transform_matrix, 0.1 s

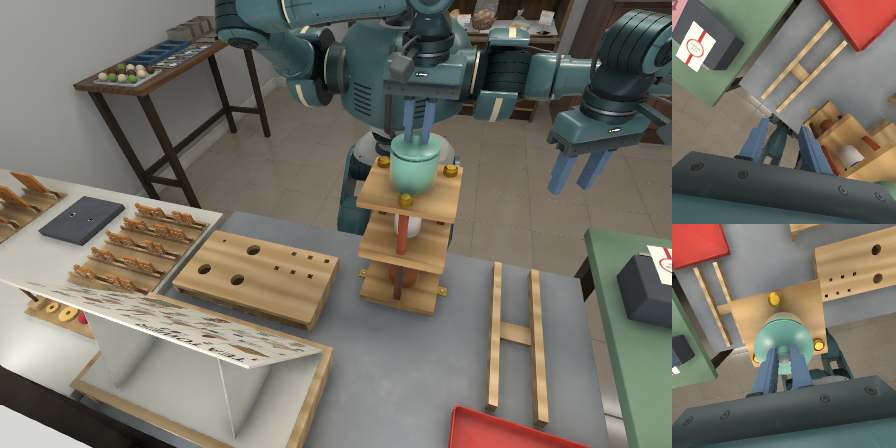R 326 85 1120, 2 -1 -100, -1 -100 1, 17. L 318 335 1056, 0 0 -100, 49 -87 0, 41. Base. Camera 851 144 1418, -66 -28 -69, -32 94 -7
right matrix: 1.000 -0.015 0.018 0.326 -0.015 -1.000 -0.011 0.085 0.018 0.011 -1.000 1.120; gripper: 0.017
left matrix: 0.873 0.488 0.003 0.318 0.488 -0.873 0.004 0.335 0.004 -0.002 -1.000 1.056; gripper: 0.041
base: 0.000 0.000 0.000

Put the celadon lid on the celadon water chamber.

right matrix: 1.000 -0.015 0.017 0.326 -0.015 -1.000 -0.010 0.085 0.017 0.010 -1.000 1.114; gripper: 0.008
